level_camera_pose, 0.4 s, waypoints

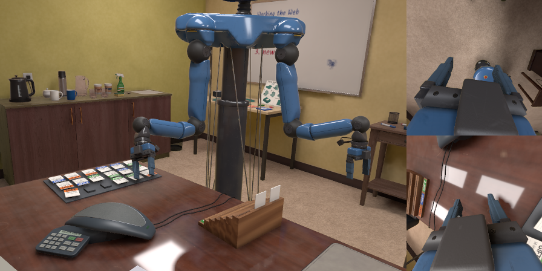R -226 503 1256, 15 79 -59, -90 36 25, 61. L 709 510 1363, 8 99 -7, -89 4 -46, 94. Base. Camera 598, 1 25 97, 100 -3 0
R443626564515579441410536525061 L677628591508599493411504454094 B500500500

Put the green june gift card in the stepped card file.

R428630591505592461401499486061
